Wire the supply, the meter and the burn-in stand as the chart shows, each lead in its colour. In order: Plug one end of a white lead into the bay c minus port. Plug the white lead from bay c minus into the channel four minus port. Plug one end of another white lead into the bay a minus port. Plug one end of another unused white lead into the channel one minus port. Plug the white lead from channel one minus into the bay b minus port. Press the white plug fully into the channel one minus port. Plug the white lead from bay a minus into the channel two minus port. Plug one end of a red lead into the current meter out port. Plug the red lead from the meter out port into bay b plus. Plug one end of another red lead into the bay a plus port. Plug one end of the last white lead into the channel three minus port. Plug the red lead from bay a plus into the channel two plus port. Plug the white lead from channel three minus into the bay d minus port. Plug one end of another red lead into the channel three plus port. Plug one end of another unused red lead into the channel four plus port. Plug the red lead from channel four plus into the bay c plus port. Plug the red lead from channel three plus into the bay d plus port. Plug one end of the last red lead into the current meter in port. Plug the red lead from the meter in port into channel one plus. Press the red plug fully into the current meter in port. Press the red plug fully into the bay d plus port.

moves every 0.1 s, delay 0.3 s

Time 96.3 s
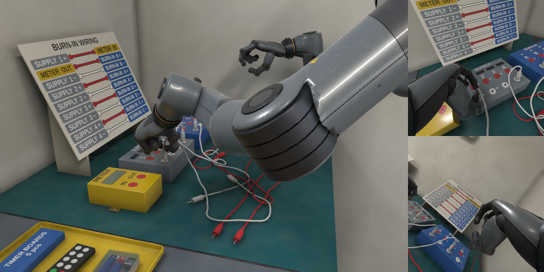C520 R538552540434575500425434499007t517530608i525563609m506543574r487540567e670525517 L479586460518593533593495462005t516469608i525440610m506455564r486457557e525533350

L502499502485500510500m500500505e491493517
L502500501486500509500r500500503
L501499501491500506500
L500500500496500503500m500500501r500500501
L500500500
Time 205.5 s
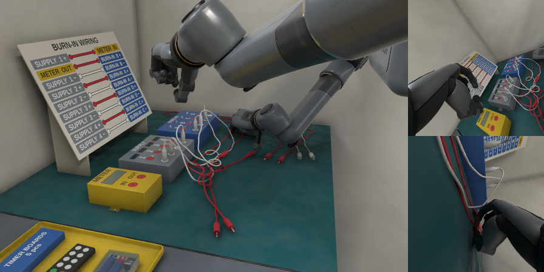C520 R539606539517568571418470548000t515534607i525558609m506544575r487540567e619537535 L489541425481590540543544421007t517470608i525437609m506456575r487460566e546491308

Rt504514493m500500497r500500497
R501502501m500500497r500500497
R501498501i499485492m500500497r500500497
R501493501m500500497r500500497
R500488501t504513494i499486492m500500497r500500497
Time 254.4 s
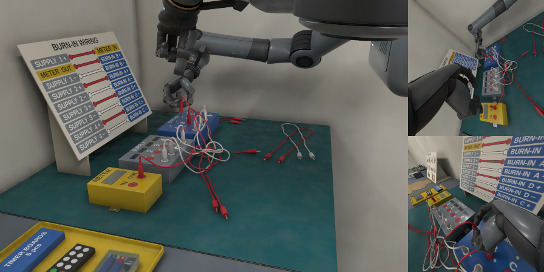C520 R488581522526572436404513475000t517536608i525558609m506545563r486543556e580533528 L490533429485599505522508403007t517470608i525437609m506456575r487460566e531494319

R500500501501500500500
hold
R500500500t502511494
hold
hold
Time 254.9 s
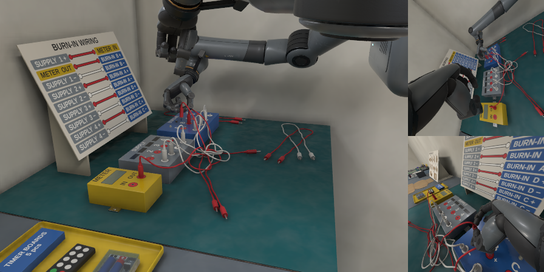C520 R488583522528572437405513473000t517536608i525558609m506546563r486543556e578533527 L490533429485599505522508403007t517470608i525437609m506456575r487460566e531494319

hold
R501501500
R502503499501500499500
R503505498t503510495m500499501
R503507497501500499500
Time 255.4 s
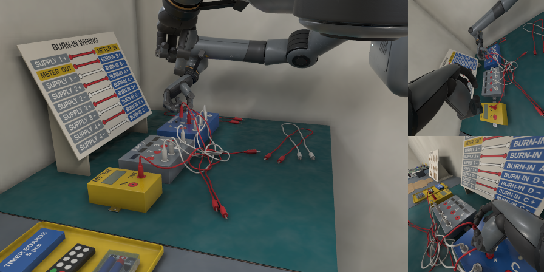C520 R488583521528572437405513473000t516536608i525558609m506546563r486543556e578533527 L490533429485599505522508403007t517470608i525437609m506456575r487460566e531494319

R502507498501500499500i499491495
R502507498
R501506499500500499500
R501506499
R500505500
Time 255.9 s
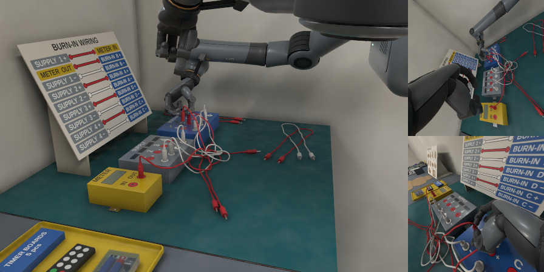C520 R489587520529573438405515474000t516536608i525558609m506545564r486543556e579534526 L490533429485599505522508403007t517470608i525437609m506456575r487460566e531494319

R501505500
R500505500
R500505500
R500504500i499490494
Rt503512494i499488493
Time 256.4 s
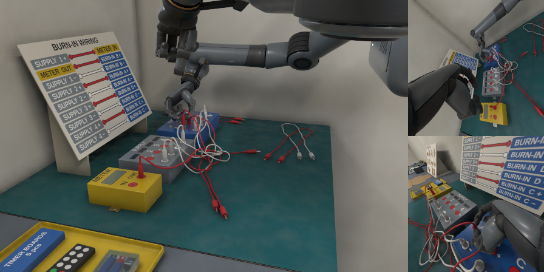C520 R489589520530573438405516474000t516536608i525558609m506545564r486543556e578535525 L490533429485599505522508403007t517470608i525437609m506456575r487460566e531494319

R501504501t503514493i499486492
R501504501t504516491i499485490
Rt504518490i499483489
Rt504520489i498482488
hold
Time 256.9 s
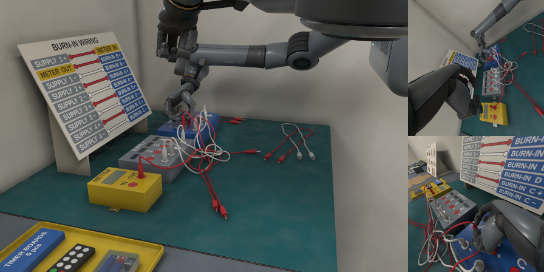C520 R489590520529573438405516474000t516536608i525558609m506545564r486543556e578535525 L491533429485599505522508403007t517470608i525437609m506456575r487460566e531494319

hold
R500504500t505521487i498480486
Rt505523486i498478484
R500503500t505523485
R500504501
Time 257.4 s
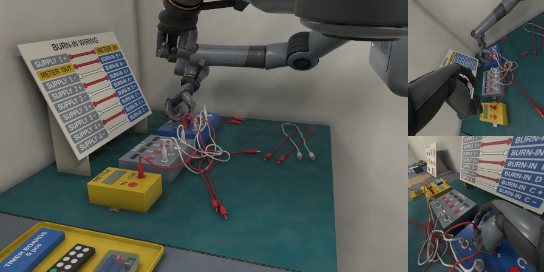C520 R489590520530573438405516474000t516537608i525558610m506545564r486543556e578535525 L491533429485599505522508403007t517470608i525437609m506456575r487460566e531494319

R500505501t506523485i498478483
R500505500
R501506500
hold
R501505501
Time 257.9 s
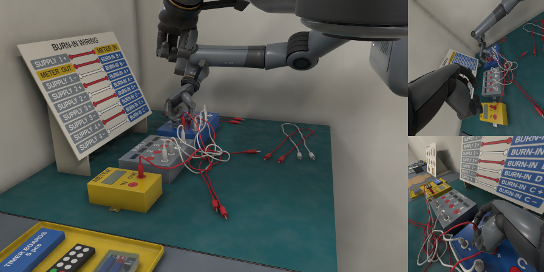C520 R489591520529573438405516474000t515537608i525558609m506545564r486543556e577535525 L491533429485599505522508403007t517470608i525437609m506456575r487460566e531494319

hold
hold
hold
hold
hold
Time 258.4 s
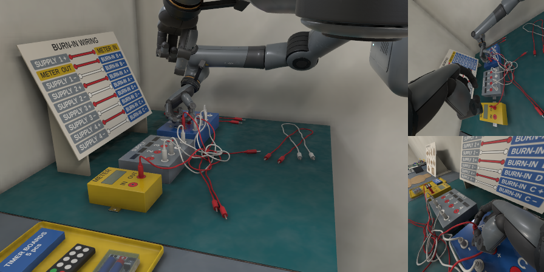C520 R489591520529573438405516474000t515537608i525558609m506545564r486543556e577535525 L491533429485599505522508403007t517470608i525437609m506456575r487460566e531494319

hold
R500500500503500503500t506522486i498479486r500499501
R501497500506500506500t505513492i499487492m500499504r500498504
R501494500510500507500t503501498i500498498m500498508r500497509
R500492500514500508500t502496500i500503500m500500507r500499507
R501491498516500508500t502495500m500500506r500500506
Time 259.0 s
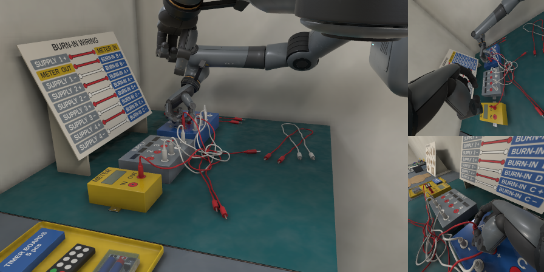C520 R489591520527576440404514474000t515537608i525558609m506545564r486543557e581537526 L490533429485599505522508403007t517470608i525437609m506456575r487460566e531494319

R501491497517500508500i500503500m500501505r500500503
R501493498516500508500t501498500m500500503
R501494498516500508500
R501496499516500508500
R501498498516500508500
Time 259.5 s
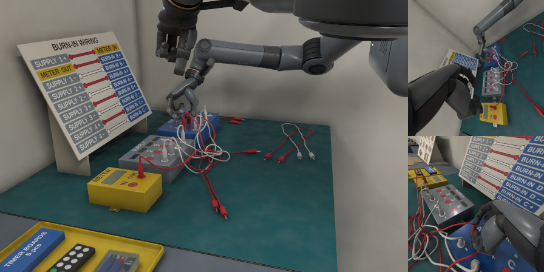C520 R489587521514592463403506477004t517532608i525561609m506544574r487541566e593539530 L490533429485599505522508403007t517470608i525437609m506456575r487460566e531494319

R501499498516500508500
R501499498514499507500i500499500
R500500499509499505500
R500500500504500502500
hold
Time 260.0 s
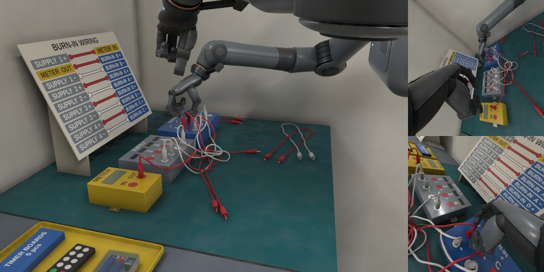C520 R489586521499600492403498477004t518532608i525561609m506544575r487540566e602541531 L490533429485599505522508403007t517470608i525437609m506456575r487460566e531494319

hold
R500500500500500500500t500503500i500497500
R500500499t500502499i500498499
R500500498t501510496i500491496m500500498r500500498
R501500498t500503500i500498500m500500501r500500501
Rt500506498i499494498m500500499r500500499
